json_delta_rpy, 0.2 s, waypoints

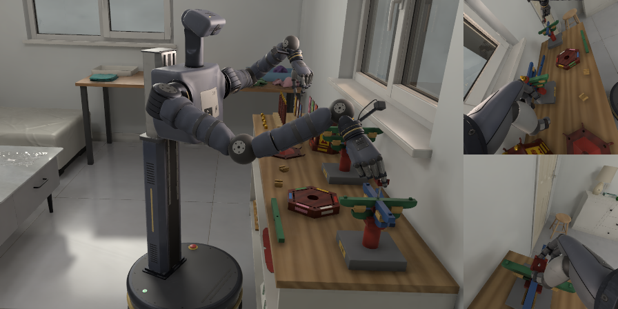R 792 -216 246, 44 20 -88, 44 -90 2, 17, tips 15 24 124, 15 66 126, 7 45 62, -10 42 56, -22 42 51. L 339 399 330, -1 0 -100, -83 56 1, 20, tips 15 -23 124, 15 -71 125, 6 -44 74, -10 -40 66, -21 -39 60. Base. Camera 884 -1332 694, -42 84 -35, 89 46 3

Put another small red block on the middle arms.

{"right": {"position": {"x": -0.2, "y": -0.2, "z": 0.7}, "grip": 0.02, "thumb": {"thumb_x": 1.1, "thumb_y": 11.9, "thumb_z": -2.4}, "index": {"index_x": 2.4, "index_y": -11.0, "index_z": -2.6}, "middle": {"middle_x": 0.0, "middle_y": -0.8, "middle_z": 0.8}, "ring": {"ring_x": -0.2, "ring_y": 0.3, "ring_z": -0.3}, "little": {"little_x": 0.9, "little_y": -1.4, "little_z": 1.2}}, "left": {"position": {"x": -0.1, "y": 1.0, "z": 0.2}, "thumb": {"thumb_x": 0.1, "thumb_y": 0.1, "thumb_z": 0.0}, "index": {"index_x": -0.1, "index_y": 0.3, "index_z": -0.1}, "middle": {"middle_x": -0.1, "middle_y": -0.1, "middle_z": 0.2}, "ring": {"ring_x": 0.0, "ring_y": 0.0, "ring_z": 0.1}, "little": {"little_x": 0.7, "little_y": -0.1, "little_z": -0.5}}}
